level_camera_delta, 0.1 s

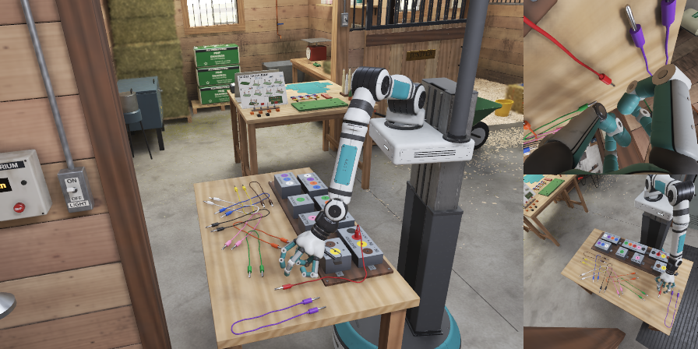R 58 835 1034, -57 81 -16, -78 -59 -21, 49, tips 0 28 100, 26 -8 108, 20 28 147, -20 28 147, -26 -9 108. Base. Camera 891, -2 42 91, 100 5 0

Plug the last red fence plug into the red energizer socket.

R500508500500500500501t500500500i501500500m500500500r500500500l500500501 B500500500
